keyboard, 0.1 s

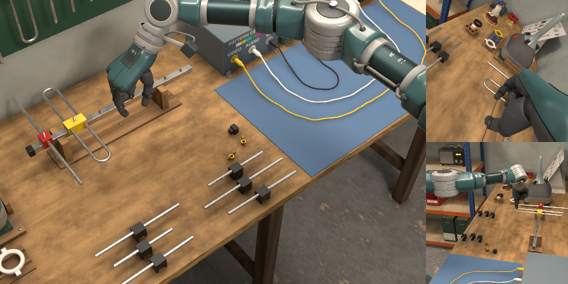R -166 921 898, -1 100 0, -77 0 -63, 20, tips 15 22 125, 15 71 125, 6 43 74, -10 40 66, -21 39 60. Base. Camera 1086, 0 76 65, 100 0 0

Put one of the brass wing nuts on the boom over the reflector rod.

B -11 -5 0.1
